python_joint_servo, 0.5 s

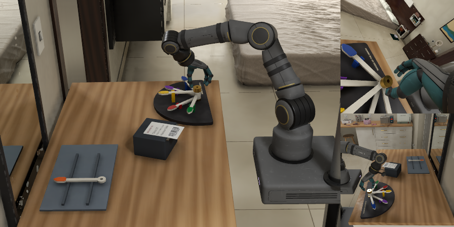R joints 60 32 47 83 -44 106 145, 366 -253 925, 0 0 -100, -92 -38 0, 44, tips 12 11 105, 20 67 105, 5 68 105. Torso joints 431. Base. Camera 398 1547 1852, 4 -86 -50, -100 -2 -3
arm.servo_j([1.053, 0.562, 0.819, 1.440, -0.771, 1.858, 2.535])
arm.gripper.move(0.044)
arm.move_thumb(0.012, 0.011, 0.105)
arm.move_index(0.020, 0.067, 0.105)
arm.move_middle(0.005, 0.068, 0.105)
torso.move(0.431)
base.move(0.000, 0.000, 0.000)

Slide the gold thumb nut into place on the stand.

arm.servo_j([0.998, 0.591, 0.742, 1.433, -0.768, 1.802, 2.543])
arm.move_thumb(0.013, 0.011, 0.105)
arm.move_index(0.020, 0.068, 0.105)
